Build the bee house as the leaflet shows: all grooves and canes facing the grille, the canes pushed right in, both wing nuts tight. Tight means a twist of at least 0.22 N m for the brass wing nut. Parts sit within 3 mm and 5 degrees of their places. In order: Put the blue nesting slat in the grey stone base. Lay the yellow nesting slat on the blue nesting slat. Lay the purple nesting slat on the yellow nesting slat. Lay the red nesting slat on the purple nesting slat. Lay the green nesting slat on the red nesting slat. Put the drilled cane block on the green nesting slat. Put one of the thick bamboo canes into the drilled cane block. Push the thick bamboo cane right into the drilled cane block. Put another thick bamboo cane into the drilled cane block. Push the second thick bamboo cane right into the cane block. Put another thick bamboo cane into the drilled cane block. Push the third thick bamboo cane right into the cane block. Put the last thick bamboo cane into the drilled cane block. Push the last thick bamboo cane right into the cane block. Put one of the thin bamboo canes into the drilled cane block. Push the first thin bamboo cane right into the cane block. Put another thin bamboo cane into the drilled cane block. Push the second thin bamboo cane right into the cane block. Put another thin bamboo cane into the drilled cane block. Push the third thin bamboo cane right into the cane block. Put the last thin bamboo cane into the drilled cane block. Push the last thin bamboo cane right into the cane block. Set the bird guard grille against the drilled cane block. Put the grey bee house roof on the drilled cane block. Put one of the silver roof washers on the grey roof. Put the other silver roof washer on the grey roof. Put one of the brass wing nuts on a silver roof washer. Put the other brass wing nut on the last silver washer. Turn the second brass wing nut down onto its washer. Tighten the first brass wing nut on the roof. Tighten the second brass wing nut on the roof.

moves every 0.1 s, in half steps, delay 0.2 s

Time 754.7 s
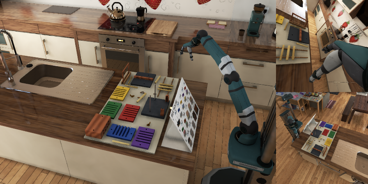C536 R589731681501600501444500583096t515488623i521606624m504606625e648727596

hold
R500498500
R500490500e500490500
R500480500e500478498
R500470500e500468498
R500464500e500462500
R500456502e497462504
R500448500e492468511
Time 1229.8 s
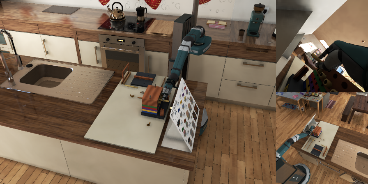C536 R539768596460558430481419444008t516531625i516563626m507544572e598720721

R529506498
R516512504
R505514509
R494510511
R480506513500504500500
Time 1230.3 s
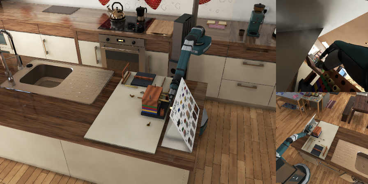C536 R551770594463559428483420443008t516531625i516563626m506544574e601718720

R462502515500506500500
R451500516500506500500
R449500517500508500500
R456500514500506500500
R471500508500504500500
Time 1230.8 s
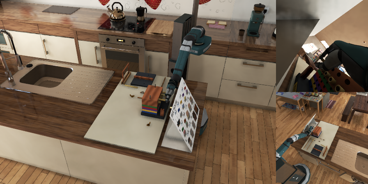C536 R544771598461559429481420443008t516531625i516563626m507544574e599718721

R485500506
hold
hold
Rt499500500
hold
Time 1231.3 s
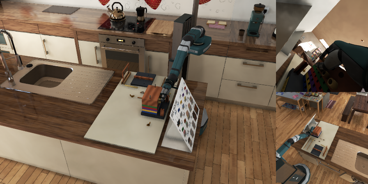C536 R537771600458559431480420444008t516531625i516563626m507544574e596719722

hold
R508500497t499501500i499499500
R517498496500498500500i499498500
R520494501500498500500t500501500
R519488507500498500500i500499500
R523476521
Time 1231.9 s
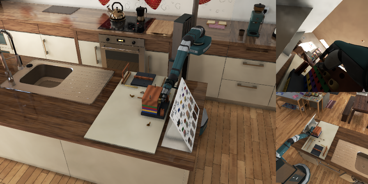C536 R539771599459559430480420444007t515531625i515563626m507544574e597719722

R527464538
R531454557506500499500
R531452569517500496500
R522464574532502490500
R510482574546502486500
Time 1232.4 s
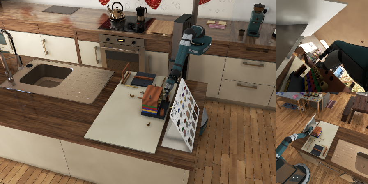C536 R544765606460559430481420444006t515532625i515562626m507544574e599702726

R503492571552502485500
R499494570553502483500
R498496572553500483500
R500502573553500481500
R501520571553500481500
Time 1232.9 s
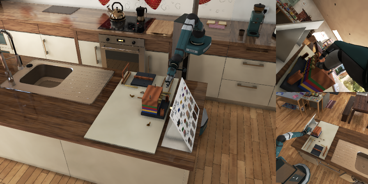C536 R548760626466583455473446420006t515532625i515562626m507544574e604679739

R497540568551498481500
R496568558545498482500
R498588546536498485500
R499592536526500487500
R498582528519500491500
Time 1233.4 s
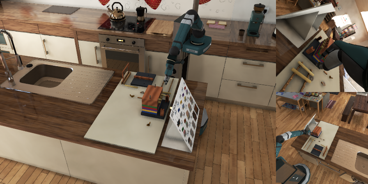C536 R549766646481598498469492405006t515532625i515562626m507544574e602675742

R500560518513500494500
R499538510506500497500
R499518506
hold
hold
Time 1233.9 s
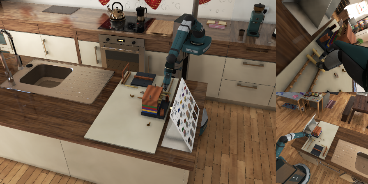C536 R549787654490598517470513406006t515532625i515562626m507544574e598684737

hold
R500510498500498500500
R500520498
R500526498
R500528498
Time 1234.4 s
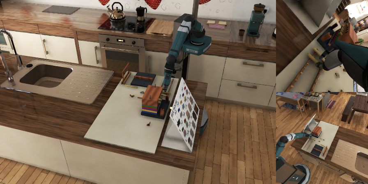C536 R549790655490598518470514406006t515532625i515562626m507544574e598685737

R502524500
R500518500
R500510500
hold
hold
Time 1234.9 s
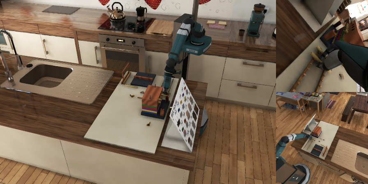C536 R549796654490598518470514406006t515532625i515562626m507544574e597688735

hold
Rt500503499i500497499
Rt501507498i501493498m500500498
Rt500502500i500498500m499500500
Rt500504499i500496499m500500499
Rt500507498i501492498m500500497
Rt501509497i502491497
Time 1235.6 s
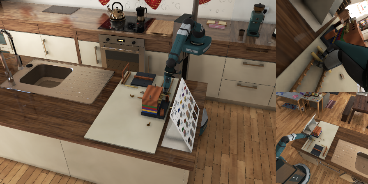C536 R549796654490598518470514406002t515535624i516559625m506544573e596688735

Rt501509497i502491497m500500497
Rm500500497
Ri501491497m500500497
Rm500500497
hold
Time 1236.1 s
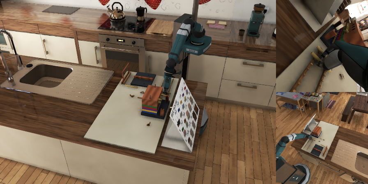C536 R549796654490598518470514406000t515536624i517558625m506544569e596688735

R500492500m500500497
R500480498500498502500
R503458490496498503500
R507434475487500506500m500501498
R512418459479500507500
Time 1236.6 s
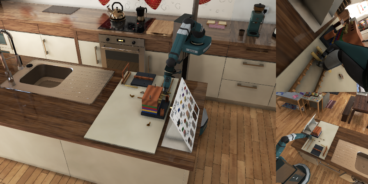C536 R549794654490598518471514405000t515536624i516558625m506544565e597687735

R513408451475500509500
R513404445472500510500
R516406442470500510500
R517418436466500512500
R520430426460498513500
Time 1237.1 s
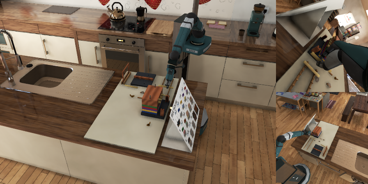C536 R551775644483599502470496405001t515536624i516558625m506545563e603678739

R522450414454498512500
R521478404448498511500
R515508405454498510500
R503530418471498506500
R491542432483498504500
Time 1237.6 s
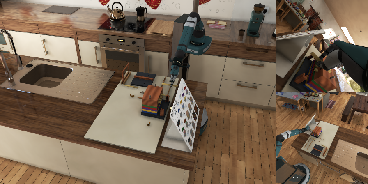C536 R556756623474591467473460412001t515536624i516558625m507545563e606679736

R483546443
R484542455
R484532470
R488518484
R493508495
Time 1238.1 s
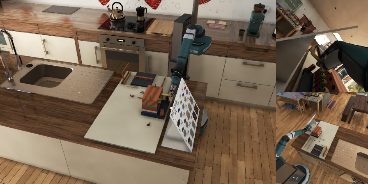C536 R554764603471581450477443421001t515536624i516558625m507545563e604699725

R498502500500500500500
hold
hold
R498502502
R496502503
R496502503
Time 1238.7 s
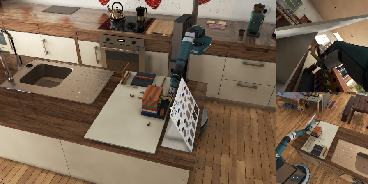C536 R552767600470581450476443421001t515536624i516558625m506545563e603703724

R498500502500500500500
hold
hold
R494500501
R490498503500502500500
R489498505
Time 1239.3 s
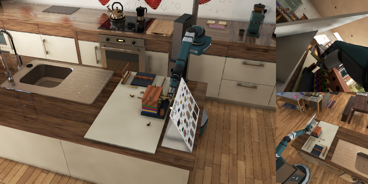C536 R551768600470581450476443421001t515536624i516558625m506545563e602703724

R492498503
R496500501
hold
hold
hold
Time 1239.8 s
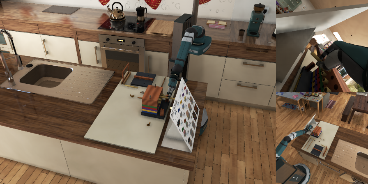C536 R549768601470581450475443422001t515536624i516558625m506545563e601704724

R492500501
R481502504500502500500
R469502508500504500500
R462500511502504502500
R464498511502504502500
R473500508502504500500
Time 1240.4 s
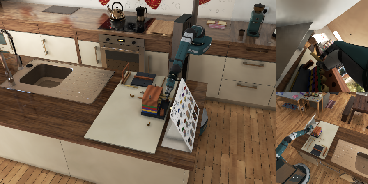C536 R544768602468581451474443422001t515536624i516558625m506545563e600705724

R485500506
R494500503
hold
hold
Rt501506499i501493498
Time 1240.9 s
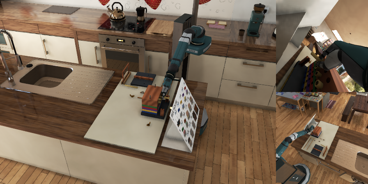C536 R539768604467582453473444422001t515536624i516558625m507545563e598706725

Rt500502499i500498499
Rt500499500i500501500
Rt500497500i500503500
hold
hold
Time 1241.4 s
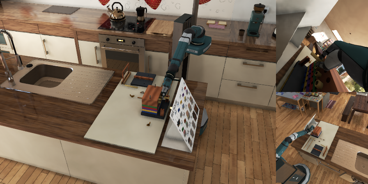C536 R539768604467582453473444422003t515534624i516559625m507545563e598706725

Ri499502500m500500502
Rt500499500i499502500m500499506
R502500498t500498500m500499504
R513500496500498500500i500501500m500499506
R525500493500496500500m500499505
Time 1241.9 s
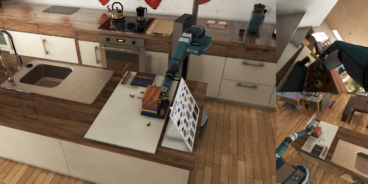C536 R539768604467582453473444422007t515532624i515562625m507544567e598706725

R544498488500494500500m500500505
R557500483500492500500
R548502486500494500500
R533500492500496500500
R522504505m500500501
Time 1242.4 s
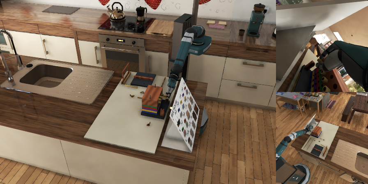C536 R549768601469582451477444421008t515531624i515563625m507544573e601705724

R512508514
R502508516
R490506513500502500500
R472502514500504500500
R455500516500506500500
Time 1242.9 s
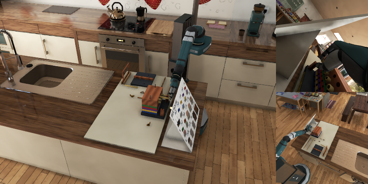C536 R553770603470582451477444420008t515531624i515563625m507544574e603702724

R447500517500508500500
R449500515500508500500
R464500511
R481500507
R489500505500502500500
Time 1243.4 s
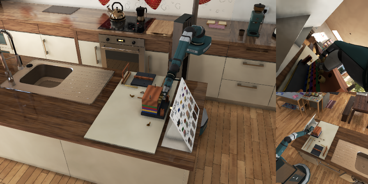C536 R541770607467582453473444422008t515531624i515563625m507544574e599703726

hold
hold
R508500497500498500500
R517498496t500504499i500495499m500500499
R522494501500498500500t501512497i502488497m500500497
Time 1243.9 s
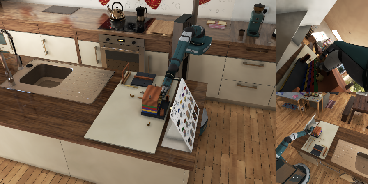C536 R539770607467582453472444422008t515531624i516563625m507544574e598703726

R521486511500498500500t502519494i503482493
R525472528t500499500i500501500m499500501
R529460540t499491503i498510503
R530456546m500500502
R526460544502500500500
